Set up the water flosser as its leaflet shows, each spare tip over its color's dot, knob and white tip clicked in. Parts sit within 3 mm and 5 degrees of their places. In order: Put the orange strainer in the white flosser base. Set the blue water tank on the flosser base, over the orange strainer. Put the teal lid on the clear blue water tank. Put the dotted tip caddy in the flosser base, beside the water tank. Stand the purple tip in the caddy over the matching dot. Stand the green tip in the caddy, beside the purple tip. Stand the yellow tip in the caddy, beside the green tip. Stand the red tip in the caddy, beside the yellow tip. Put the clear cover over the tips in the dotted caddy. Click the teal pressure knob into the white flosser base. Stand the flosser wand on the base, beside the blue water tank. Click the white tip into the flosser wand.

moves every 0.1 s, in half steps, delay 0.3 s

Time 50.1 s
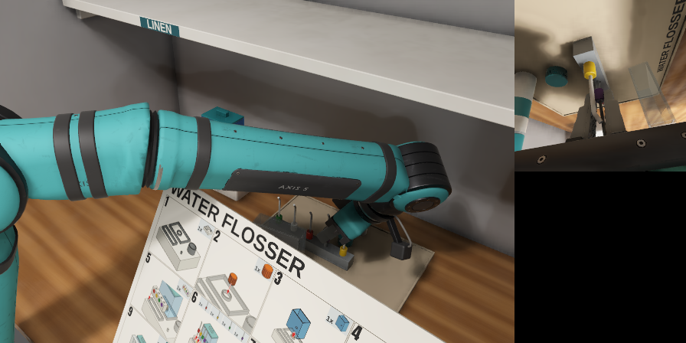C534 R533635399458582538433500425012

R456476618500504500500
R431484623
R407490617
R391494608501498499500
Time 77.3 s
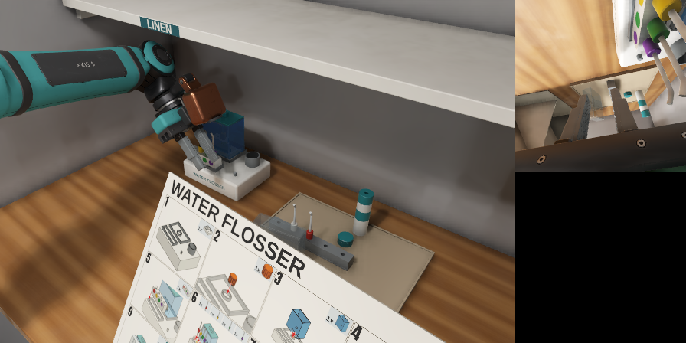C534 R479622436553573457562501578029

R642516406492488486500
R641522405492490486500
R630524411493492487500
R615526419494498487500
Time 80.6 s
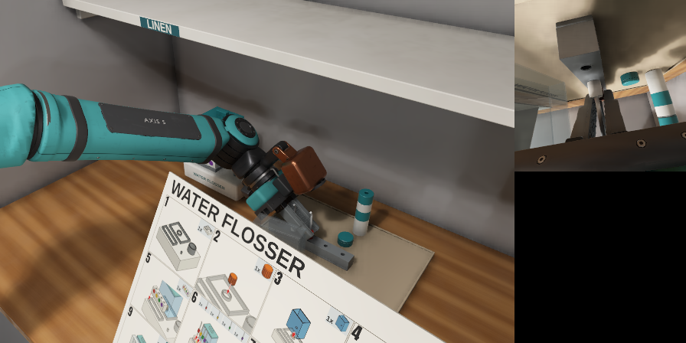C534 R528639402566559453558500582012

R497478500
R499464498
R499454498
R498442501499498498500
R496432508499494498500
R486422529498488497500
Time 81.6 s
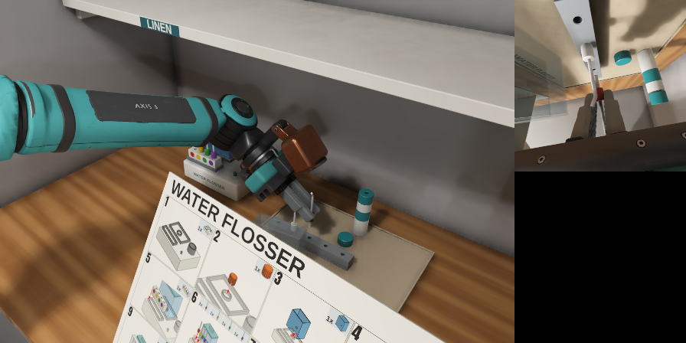C534 R528627404568558455556500583012

R395478590501492502500
R382488588
R370494584502498504500
R364500581504502507500
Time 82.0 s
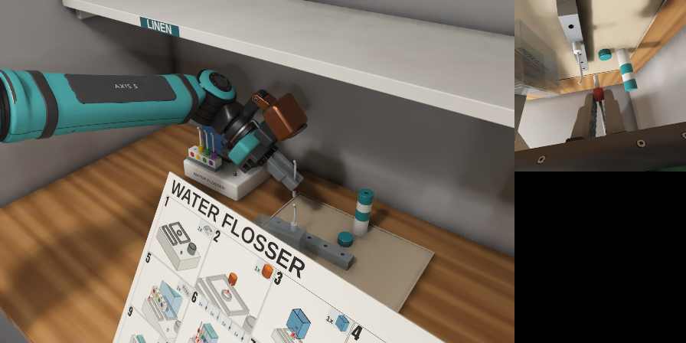C534 R519618416572557460548500588012

R361506580505504509500
R363510583506506511500
R367516587505506509500
R376518586505506509500
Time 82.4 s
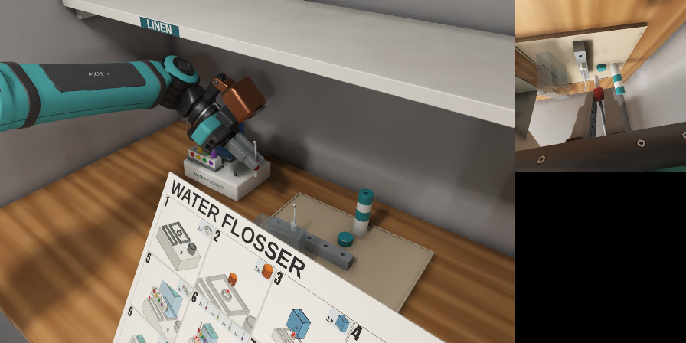C534 R500617430572558462547500588012

R386518584504506507500
R404514575
R423512567502504503500
R445506560501504502500
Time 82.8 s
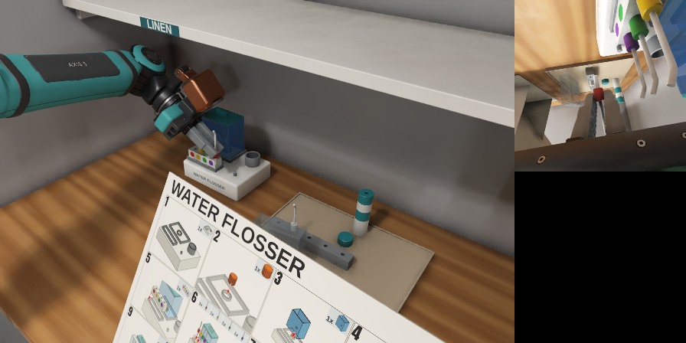C534 R479619444568562462549500587012

R462504557499506498500
R486502555497508495500
R507500550495510491500
R521502541495510491500
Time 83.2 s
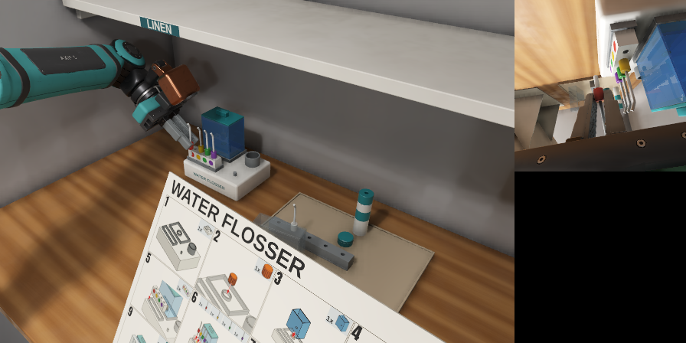C534 R465621455566564461551500586012

R524506530495508492500
R518504517
hold
hold
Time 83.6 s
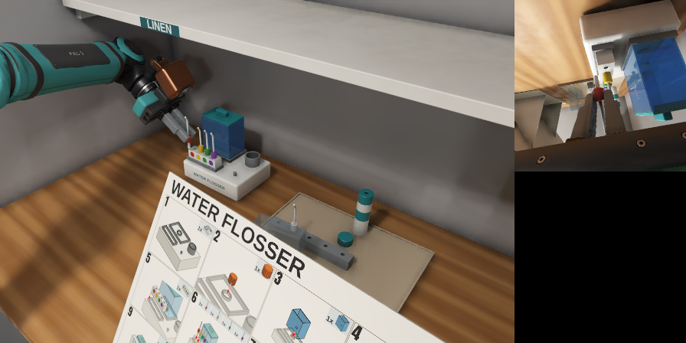C534 R465621464567560456555500584012

hold
hold
hold
hold
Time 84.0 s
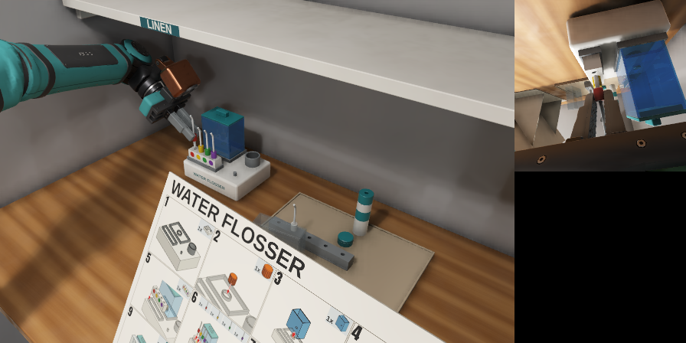C534 R467622466567558454557500582012

R502498496
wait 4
R499498496
R499500496499500503500
R499504496
R501510497
R501516497
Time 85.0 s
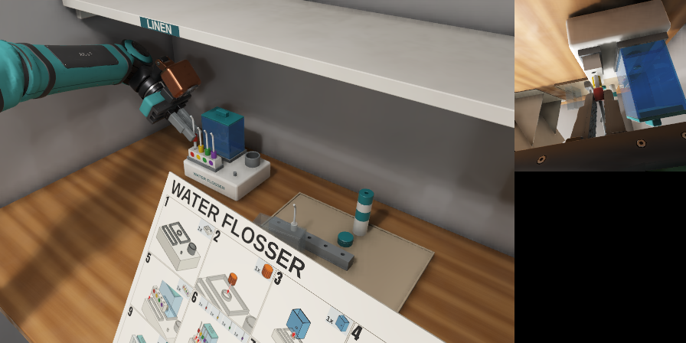C534 R467622466567558454557500582012

R501520497
R501520497
R501520497
R501514497
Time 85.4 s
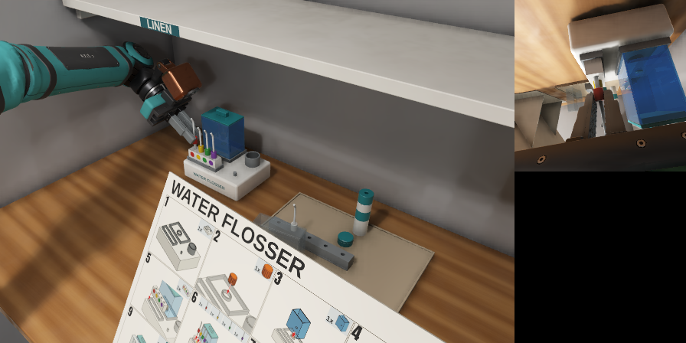C534 R467624466566559454557501582012

hold
hold
hold
hold
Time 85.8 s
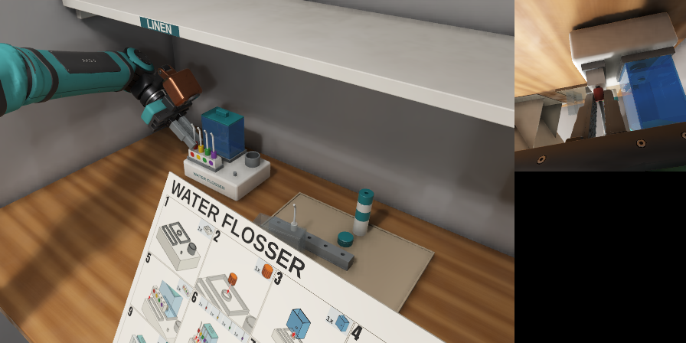C534 R467627466566559454557501582012

R501498497500500500508
hold
hold
hold
R499492498
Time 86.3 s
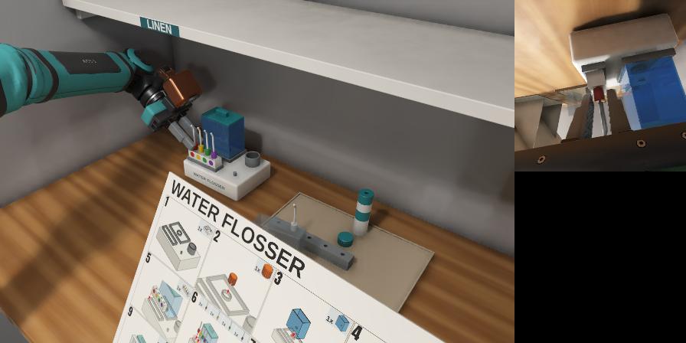C534 R467628466566559454557501582020

R499484498
R499472498
R501460497
R502446496
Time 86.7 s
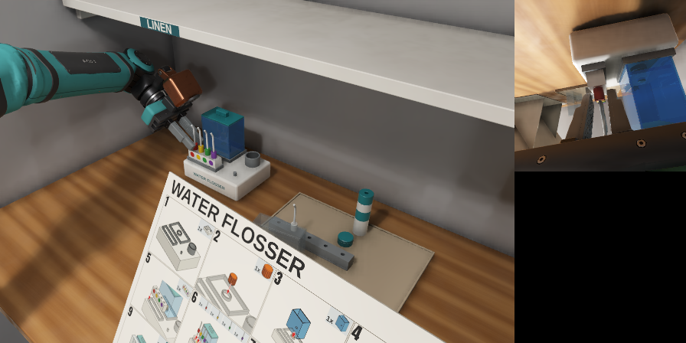C534 R467627466566559454557501582020

R504430492
R511422478499498496500
R522420461498496494500
R534432443494496492504
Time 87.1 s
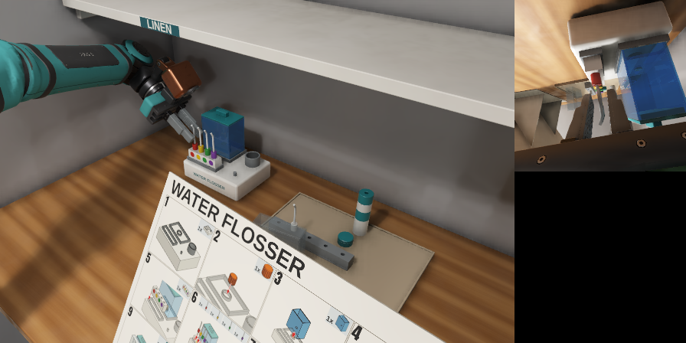C534 R467621466566559454556501583020

R546452425493494490500
R556474410492494488521
R565490395491492487500
R572504383491490487500
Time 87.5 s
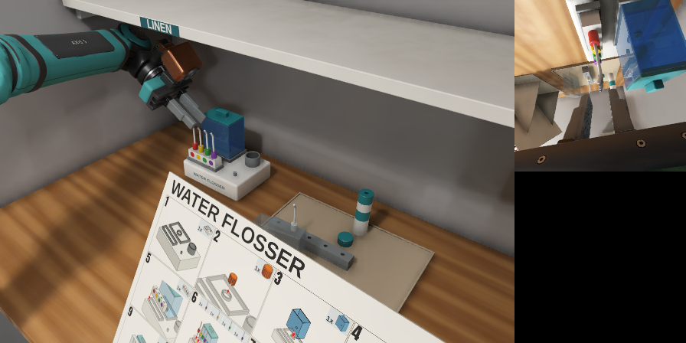C534 R471610460569556454555501583024

R578512373491490486500
R582520366494492487500
R583522365497494490500
R583526364
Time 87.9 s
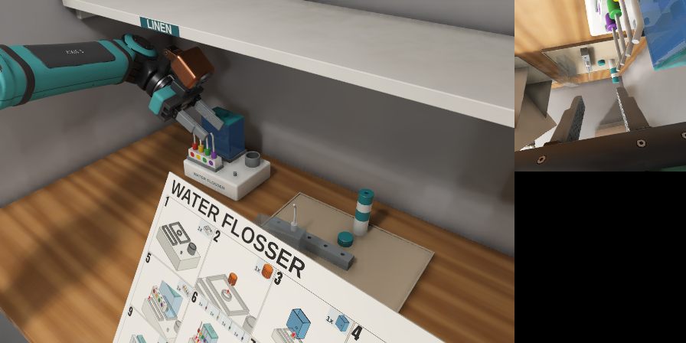C534 R481609444574549455551501586045

R583526366498496497500
R583524366499498498500
R583522365500498500500
R578520373
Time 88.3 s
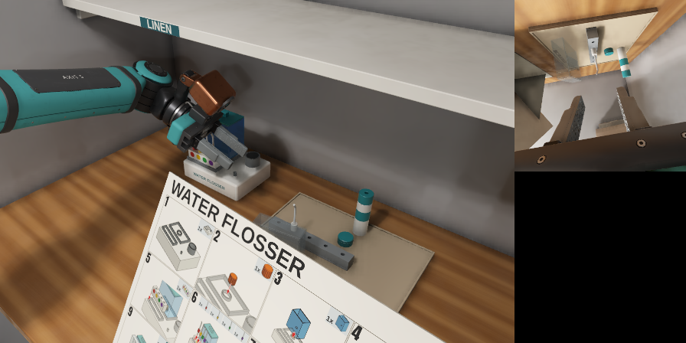C534 R494612423578544456549500587045

R568518383503500501500
R552516408504500503500
R537514434
R523512458501500502500
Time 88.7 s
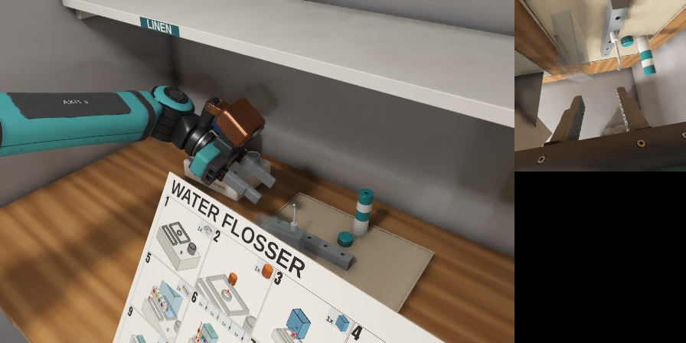C534 R507616403579544457548501588045

hold
hold
hold
hold
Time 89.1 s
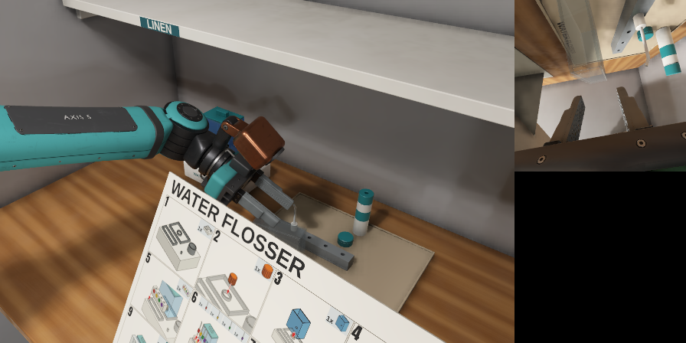C534 R514619392578546457548500588045

hold
hold
R498498501
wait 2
R497528499
R497558499
R498588501
R498596501
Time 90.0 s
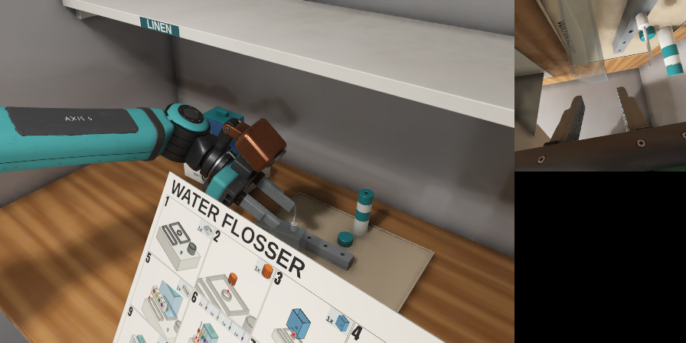C534 R514619392578546457548500588045

R497582499
R497560499
R496534497
R497516499502500499481
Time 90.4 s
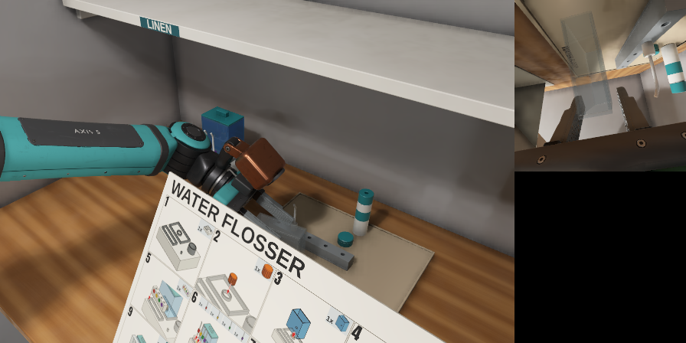C534 R514630392578546457548500588045

hold
hold
hold
R499498498
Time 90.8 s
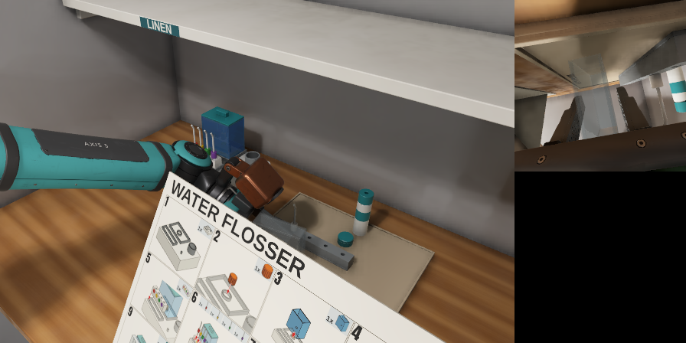C534 R514638392578546457548500588039

R499492498500500500496
R498480501
R493462508
R485444519
R471428543499502498500
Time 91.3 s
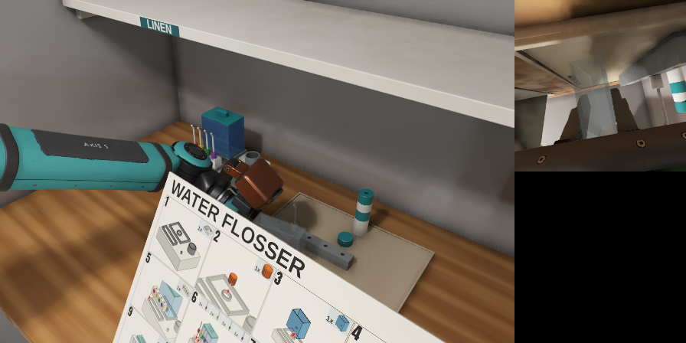C534 R514638392578546458548500588029

R457420567499504498500
R441418589498506496500
R431418602498508496500
R424422609498508497500
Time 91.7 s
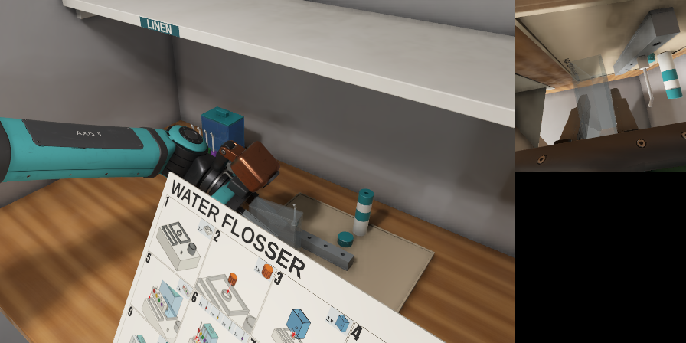C534 R511630396578545457548500588029

R420424613498508497500
R417428615
R416432616499506498500
R415438618499508498500
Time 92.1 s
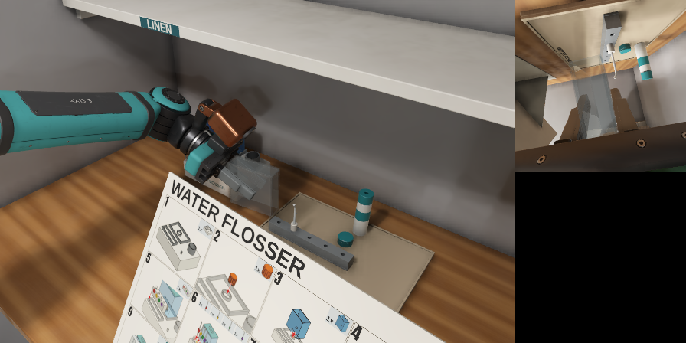C534 R501617412577543454551500586029

R416446623497510499500
R421460629498510501500
R427472632501512502500
R439486624503512505500
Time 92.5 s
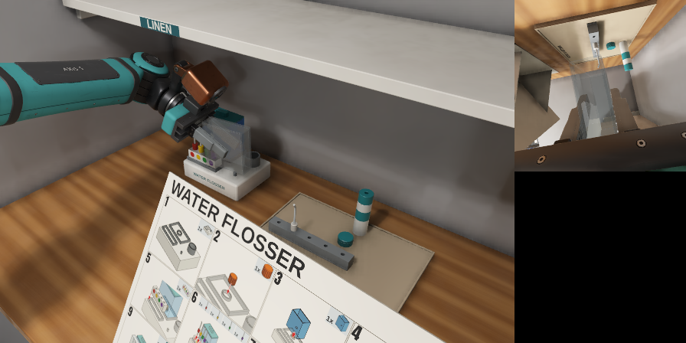C534 R488607431576542451554500584029

R454494608503512505500
R468502582
R480504557502506503500
R489504531
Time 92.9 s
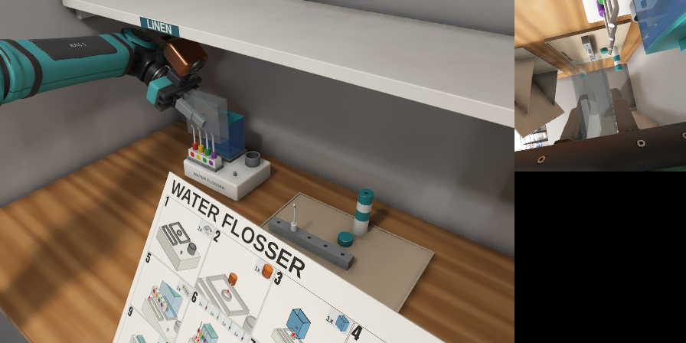C534 R477603451572544446560500580029

hold
hold
hold
hold
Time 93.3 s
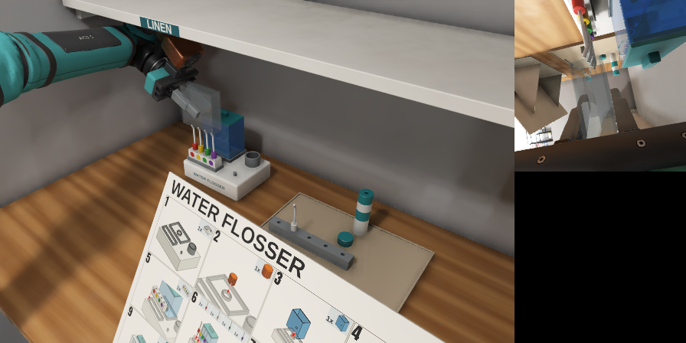C534 R473604461570545444562500578029

hold
hold
R502498496
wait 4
R502500496
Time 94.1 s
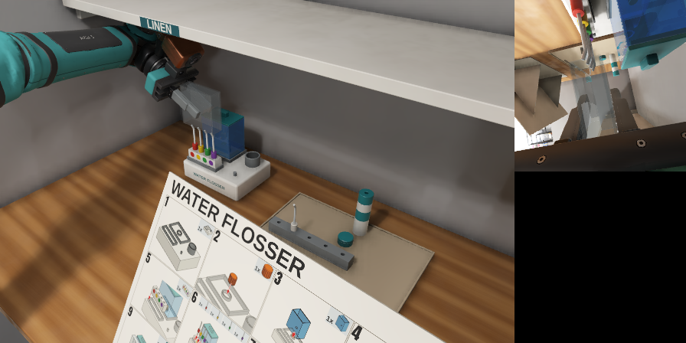C534 R473604461570546445562500578029

R502506496
R502524496502502499500
R500542497
R500556497
R500562497500500500500
R499564496
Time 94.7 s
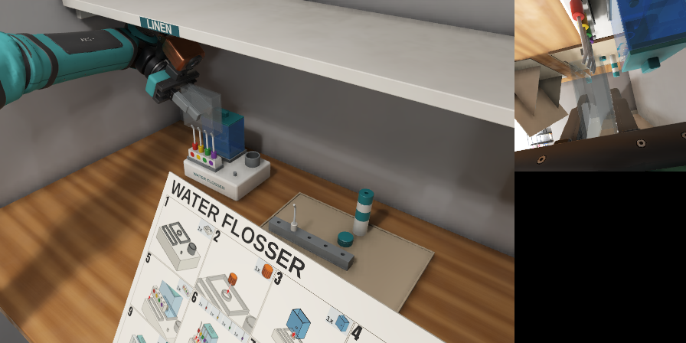C534 R474606461570546444562500578029

R497562497
R499550498
R499534498
R500524497
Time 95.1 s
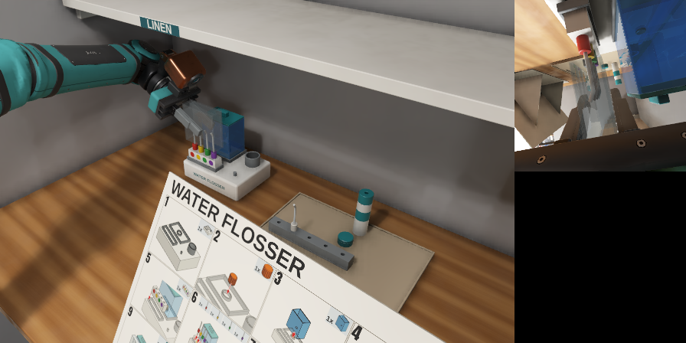C534 R474616461570545444563500578029

R500522497
R500522497
R500522497
R500516497
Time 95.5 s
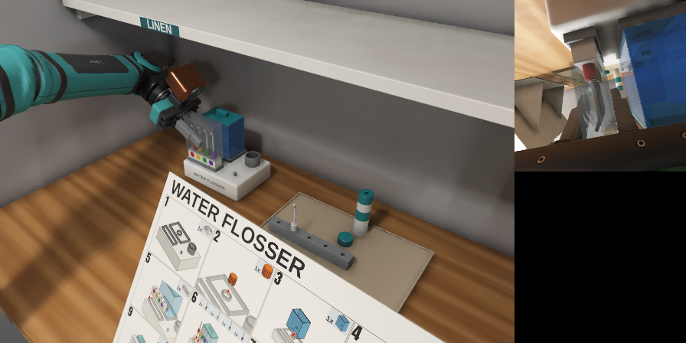C534 R474622461570545444563500578029

hold
hold
hold
R500498497500500500510
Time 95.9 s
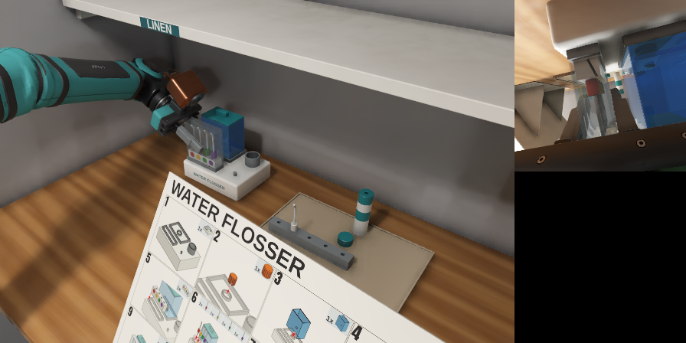C534 R474626461570545444563500578029

R500498497500500500507
R500496497
R500488497
R500480497
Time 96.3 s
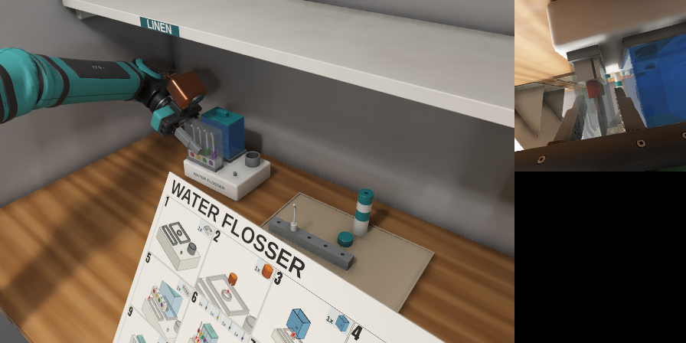C534 R474626461569546444563500578039

R500464497
R500448497
R500420497
R502402493
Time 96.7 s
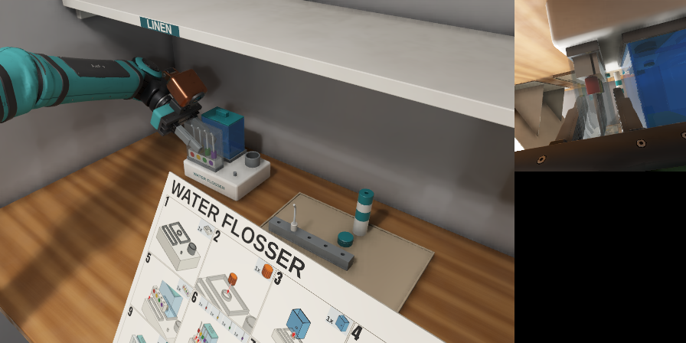C534 R474625461569546444563500578036

R508412475503500503500
R520438448504502505500
R535472413508504509500
R548494384510506512506
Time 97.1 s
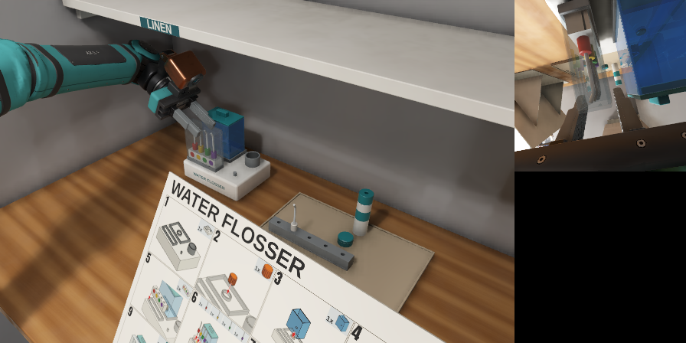C534 R474613460569546444563500578036

R558508365513510515500
R563516359516514516504
R567522359517520517500
R571528363519522518500
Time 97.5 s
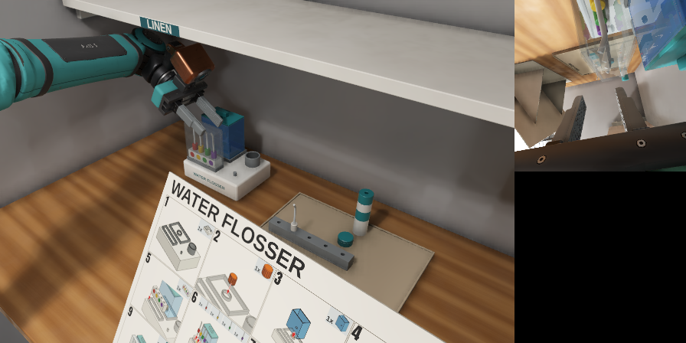C534 R479608447566551445564500577042

R572532367522522521500
R575536371523524520500
R579538379525526521500
R583544389525528520500
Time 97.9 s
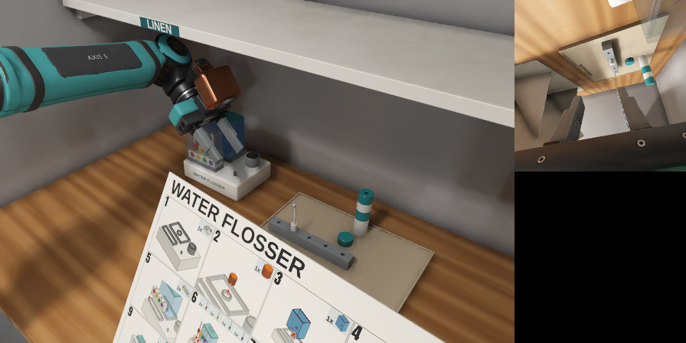C534 R490612426554562444572500570045

R586548405528530520500
R586552420533532520500
R587558441538534522500
R591562461547538523500
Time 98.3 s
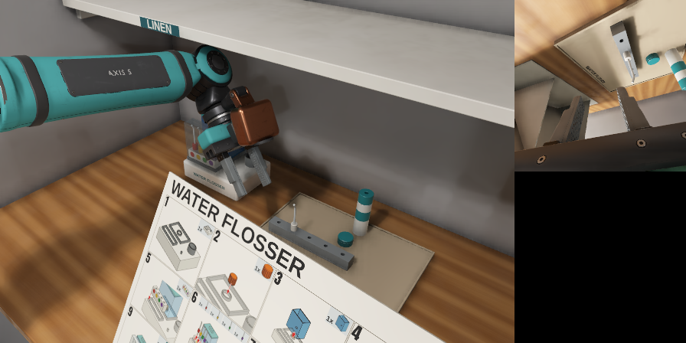C534 R503618407539575447581500559045

R599562487555540524500
R606560508563544525500
R610552528571546522500
R608540537575550517500
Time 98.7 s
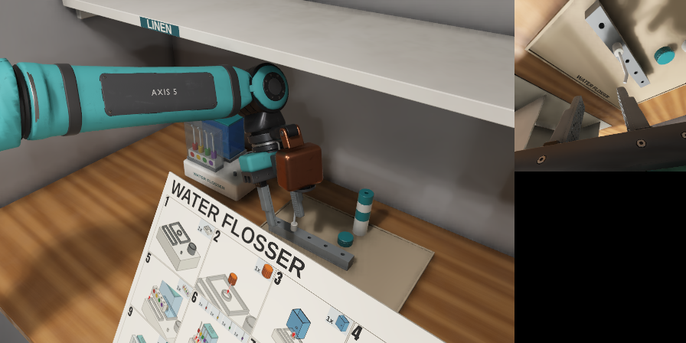C534 R517628398519589459591500542045

R599526539571548512500
R584514537562542507500
R564508530546530503500
R544508522532522501500
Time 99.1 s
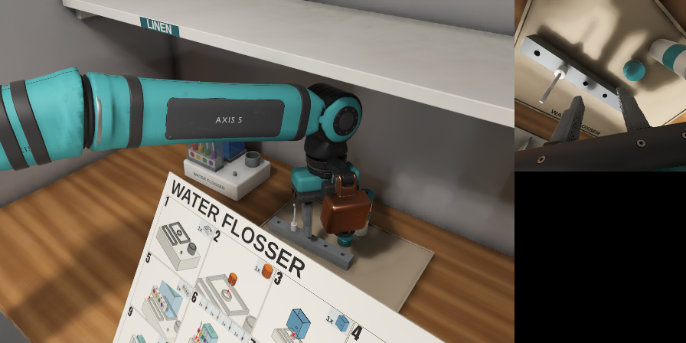C534 R534637402501600493598500518045

R523506513518512499500
hold
hold
hold
